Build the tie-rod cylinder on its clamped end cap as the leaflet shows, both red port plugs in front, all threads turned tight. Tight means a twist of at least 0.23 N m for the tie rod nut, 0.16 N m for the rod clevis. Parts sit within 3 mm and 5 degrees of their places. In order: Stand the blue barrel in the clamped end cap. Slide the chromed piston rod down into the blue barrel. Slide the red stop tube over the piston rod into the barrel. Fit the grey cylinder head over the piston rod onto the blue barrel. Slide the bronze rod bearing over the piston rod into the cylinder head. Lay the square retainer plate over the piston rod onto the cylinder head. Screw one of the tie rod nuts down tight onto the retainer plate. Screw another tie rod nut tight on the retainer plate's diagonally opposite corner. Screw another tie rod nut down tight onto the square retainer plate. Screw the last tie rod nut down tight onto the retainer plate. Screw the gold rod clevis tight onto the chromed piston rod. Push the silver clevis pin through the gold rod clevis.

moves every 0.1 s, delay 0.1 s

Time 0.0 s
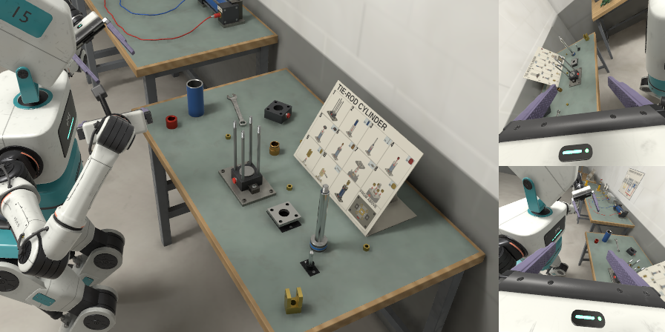C541 R417708532477548585595492530128e393732445 L395735636568551447427541446128e340768704

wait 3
L501499500499500501500
L503499501e504500500
L504499501498500501500e507500499
L504498501497500502500e507501500
L505498502497500503500e507501501
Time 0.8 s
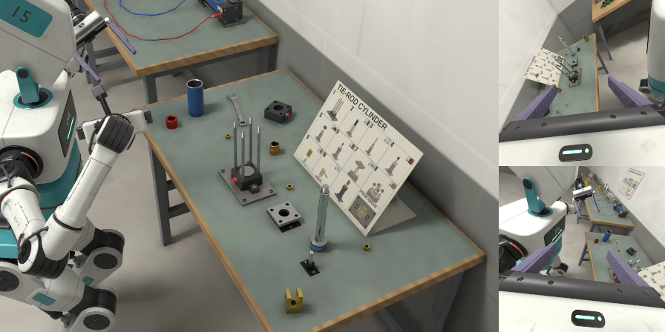C541 R417708532477548585595492530128e393732444 L396735637567551446426539445128e341768704

L507498502497500503500e509500500
L508498501497500503500e510500500
L509498501497499504500e512499501
L510498502496499504500e512499500
L511498501496500505500e513499500
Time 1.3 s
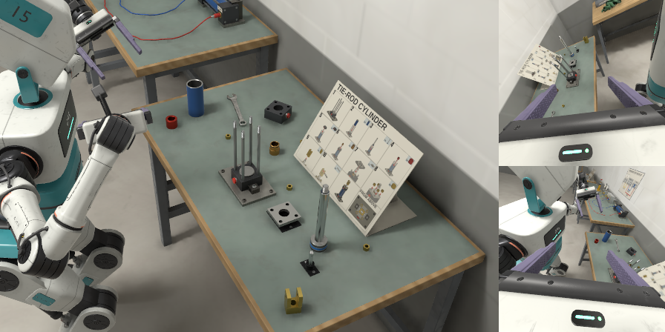C541 R417708532477548585595492530128e393732444 L400734637564552443424530442128e346767704

L513499501497500505500e514497500
L514499501497499506500e515496500
L515500500497498506500e516496499
L516501500497498507500e517495499
L516502500498498507500e517493499
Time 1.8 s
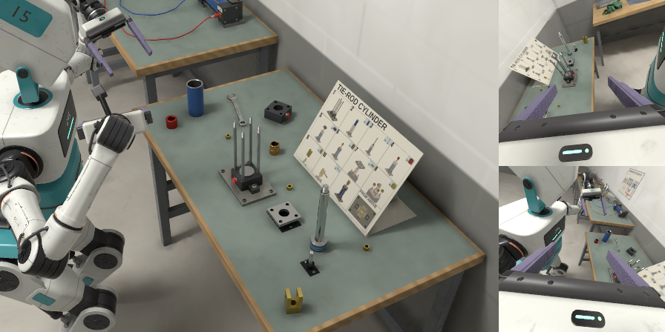C541 R417708532477548585595492530128e393732444 L408733638558555441422518440128e354766704

L517502500499498507500e516491499
L518502500500497508500e517490499
L519503500500496508500e517489498
L520505500501496508500e516489498
L520506500502496509500e515487499
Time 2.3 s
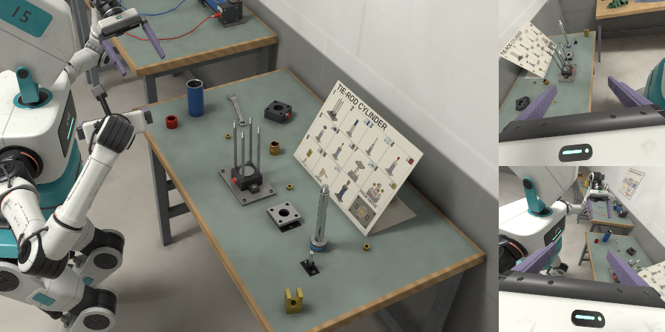C541 R417708532477548585595492530128e393732444 L418735638552563443423505436128e363760704

L519506501502495509500e515485498
L519507502503493508500
L519507503504493508500e512484498
L519508505505492508500e511483498
L519508507505491508500e508482499
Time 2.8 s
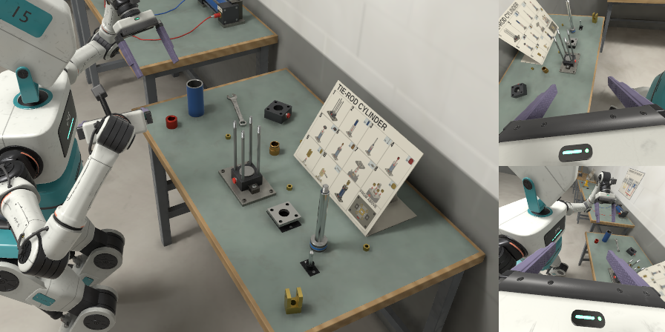C541 R417708532477548585595492530128e393732445 L428739639546575452431496428128e371752703

L518508508506491507500e507483499
L517508511506490506500e505483499
L515508513507490506500e504482500
Re500500500 L514507515507489506500e503481499
L513506516507489505500e502481498
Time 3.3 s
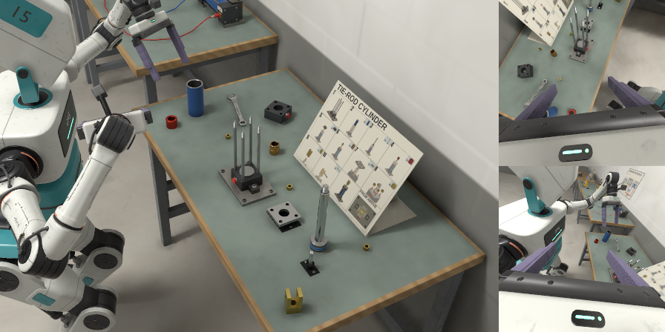C541 R417708532477548585595492530128e393732445 L438743645541586470446497416128e375742702

L512506517507489505500e500482499
L511505519506489504500e501484498
L509503520506489503500e499486499
L507503520506489503500e499484498
L506502520506489503500e498487499
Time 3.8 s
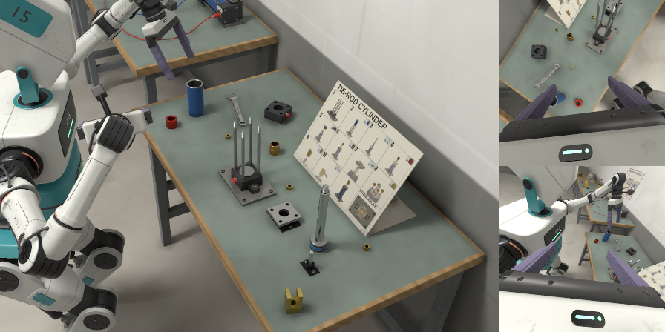C541 R417708532477548585595492530128e393732445 L443746655538592489465504406128e376733701

L505501519506490502500e498488499
L504501519506491502500e498489499
L503500517505492502500e498490499
L502500516504492501500e497490499
L501500514503493501500e497494500
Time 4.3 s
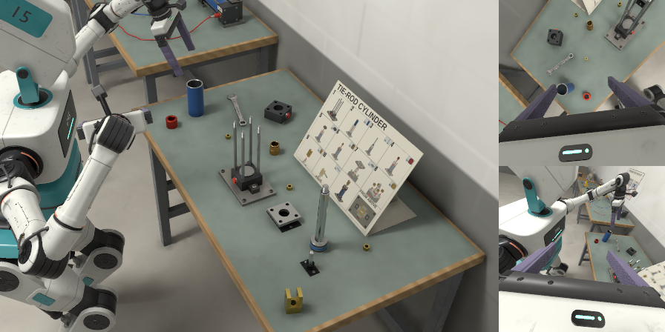C541 R417708532477548585595492530128e393732445 L446746665534594505482512402128e375727700

L501499512503495501500e498496500
L501499509503496501500e499495499
L501499506502497500500e498496500
L500500504501498500500
hold
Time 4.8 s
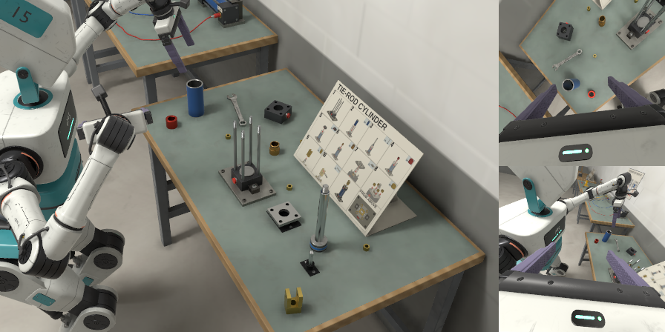C541 R417708532477548585595492530128e393732445 L446746671532594512490516402128e374724700

hold
L500500500
hold
R500500500500500500460
R505504495497502502460
R511510489493505504460
R519518482487510507500
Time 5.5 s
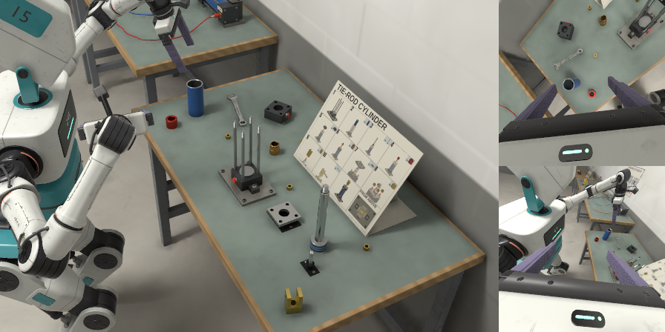C541 R418709530478550584596495528121e393732445 L446746671532594512490516402128e374724700

R525524475480515510460
R526525473477519511472
R525524474476523510500
R524523475477525509500
R523522475478527508500
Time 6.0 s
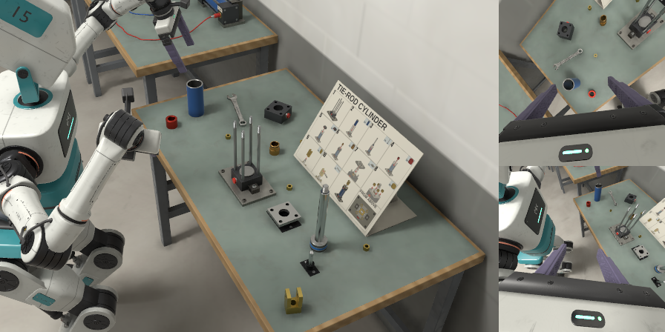C541 R431722517492576565598518491065e394727447 L446746671532594512490516402128e374724700

R523521476479528505500
R522520476480529503500e495485501
R522519476481530501500e492484500
R523519475483531499500e490486499
R524520474484531496500e493491499
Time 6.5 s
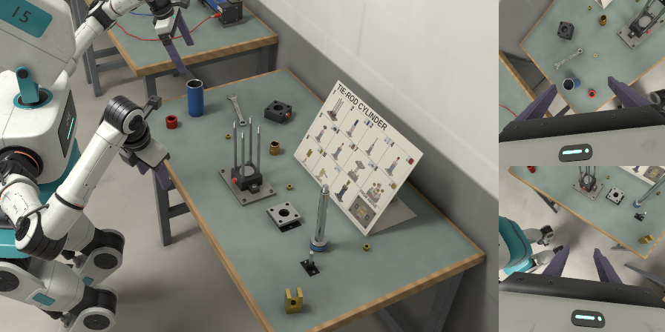C541 R444733504512594531576511436060e393721448 L446746671532594512490516402128e374724700

R525520472486531494500
R525520472488529493500
R524520473490525492500
R520516479493518493500
R514512486496511496500
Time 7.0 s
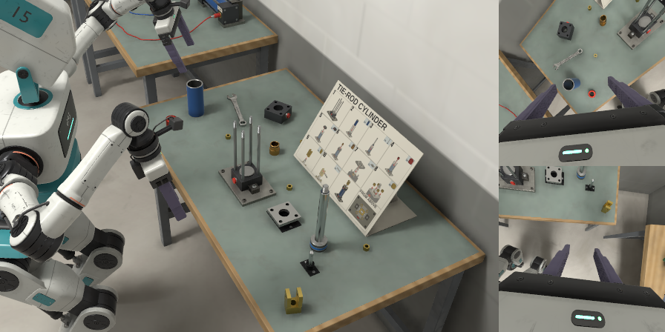C541 R457744489531595497532487406060e391720447 L446746671532594512490516402128e374724700

R508507492498506498500
hold
hold
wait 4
L500499500
R500496500e499495499 L500496500e500495500
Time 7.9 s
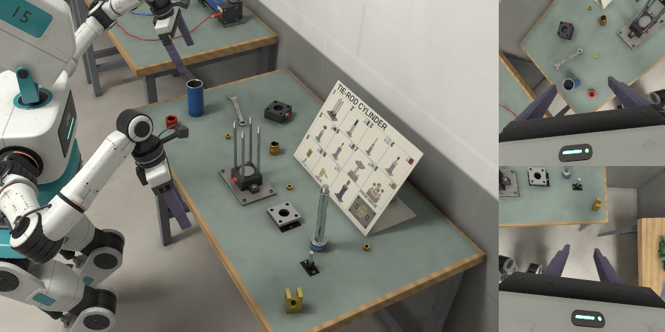C541 R460746486533594492524484404060e391721446 L446746671532594512490516402128e374724700

R500490500e499489499 L500490500e499489500
R500483500e499483499 L500484500e499483500
R500478500e500479500 L500478500e500479500
R500474500e500476501 L500473500e501476499
R500475500e500478501 L500475500e501477499
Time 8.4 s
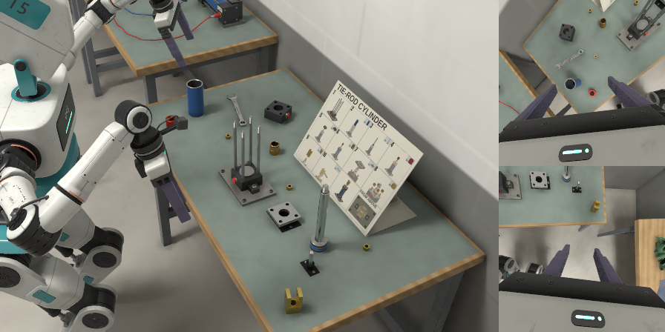C541 R460739486533594492525484404060e391714447 L446739671532594512490516402128e374717700

R500478500e500480500 L500478500e501480499
R500480500e500481500 L500480500e501481500
R500480500e500481500 L500480500e500480500
R500482500e500481499 L500481500e500481500
R500480500e499480499 L500480500e500480500
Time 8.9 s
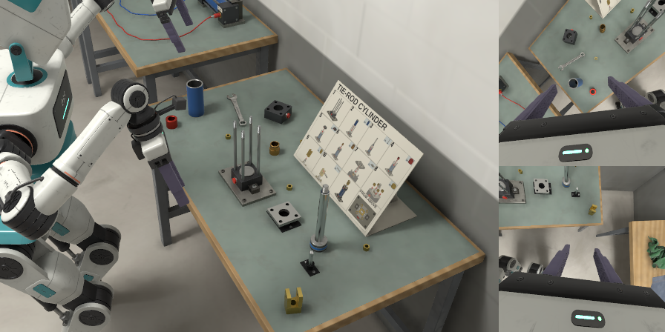C541 R460727486533594492525484404060e392702447 L446727671532594512490516402128e374705700

R500481500e499480499 L500481500e499480501
R500480501e500480499 L500480500e499479501
R500478500e500478500 L500478500e499478500
R500479500e499479500 L500479500e500479500
R500480500e499480500 L500480500e500481500
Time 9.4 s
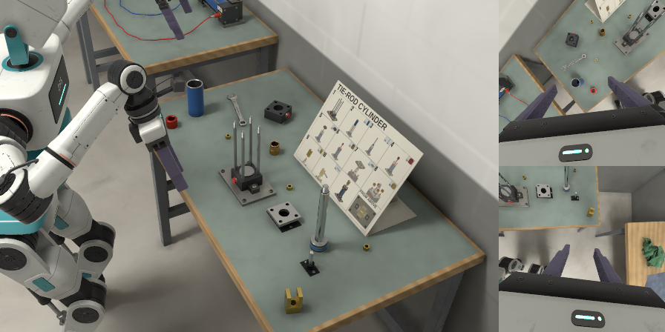C541 R460715487533594492525484404060e391691447 L446715671532594512490516402128e374693700

R500482500e500482500 L500482500e500482500
R500485500e499484499 L500485500e499483501
R500491500e498488498 L500491500e498487502
hold
hold
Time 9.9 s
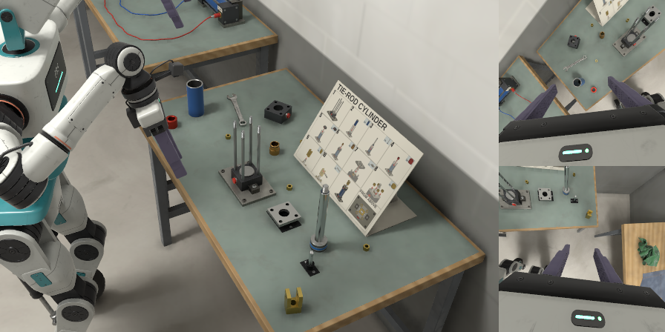C541 R460707487533594492525484404060e391681447 L446707671532594512490516402128e374684700

hold
hold
hold
B502500499
B510500495
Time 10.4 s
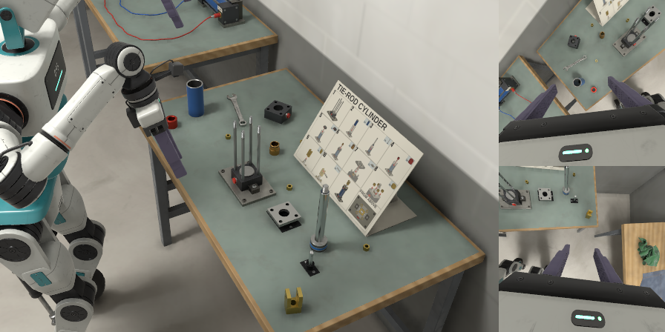C541 R460707486533594492525484404060e391681446 L446707671532594512490516402128e374684700

B522500489
B536499483
B547499478
R502501499 B555499474
B559499472
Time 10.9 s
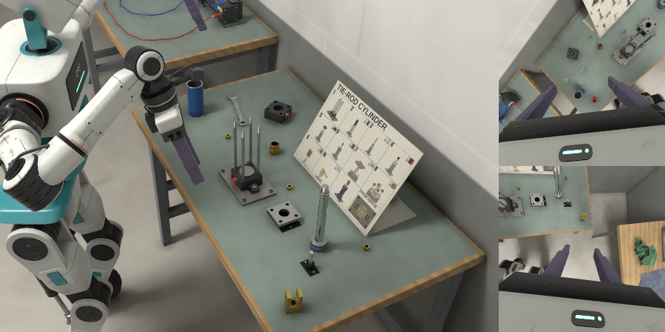C541 R472707480533594490519484403060e399681445 L469707665533594510484516403128e394684699

B561498471
L501500499 B560498471
B557498472
B550499476
B540499481
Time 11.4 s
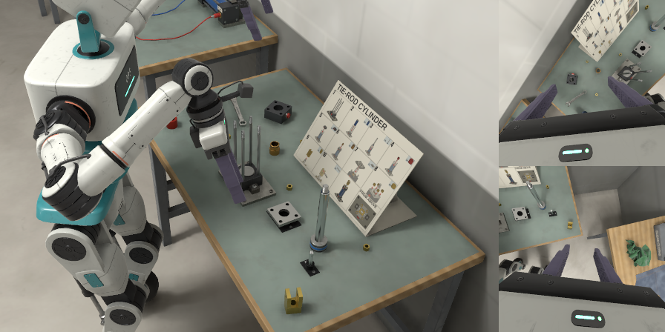C541 R495707466531594487508484402060e418681439 L512707650533594507474516405128e441684692

L498499501 B528500486
R498499501 L497499501 B515500492
B505500500
B502500511
B504500524
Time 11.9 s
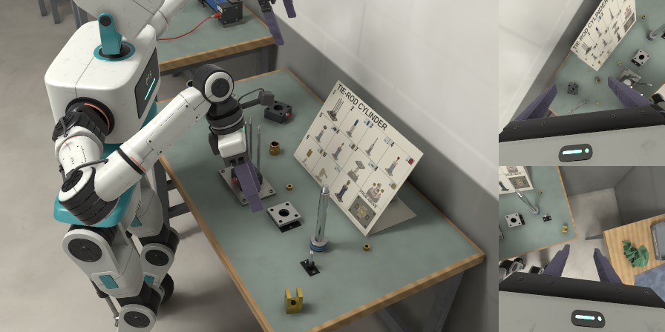C541 R502707462531594486505484401060e426681436 L524707646533594506471516406128e460684688

R502500501 L501500501 B507500538
B510501550
R501500501 L499500502 B513501559
B514501566
L500500500500499500500 B514501571
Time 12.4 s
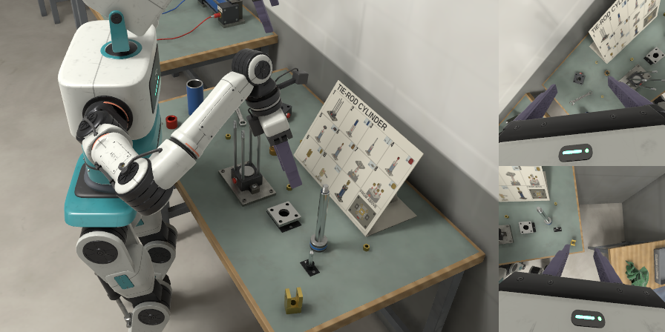C541 R524707483533594492523484404060e450681443 L513707667532594512488516402128e444684697

R500500500 L500500500 B514501574
B515500574
B514500571
B513501565
B511501557
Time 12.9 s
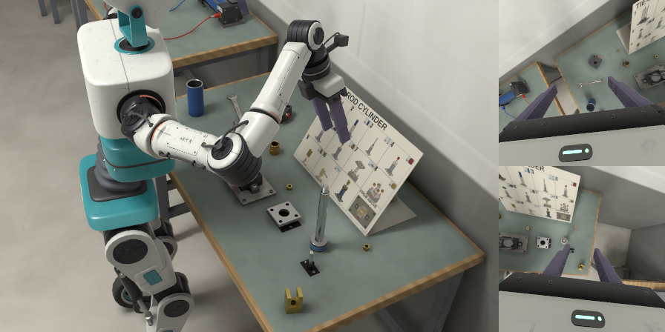C541 R551707521534594501548484414060e491681462 L490707696528594520516516403128e415684705

B509501548
L501500499 B507500536
B505500523
R500500498 B502500510
L501499499500501500500
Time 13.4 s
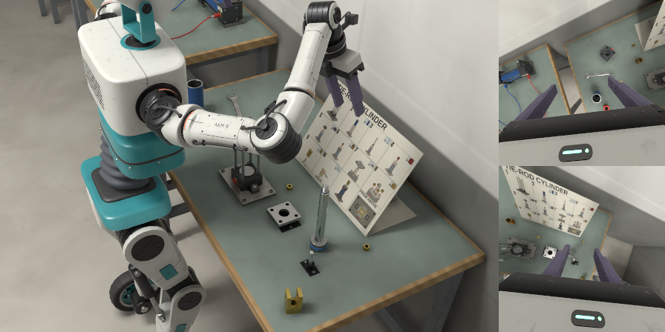C541 R560707543533594506560483422060e511681479 L475707707524594524530516406128e397684706

hold
hold
R500500500
hold
hold
hold
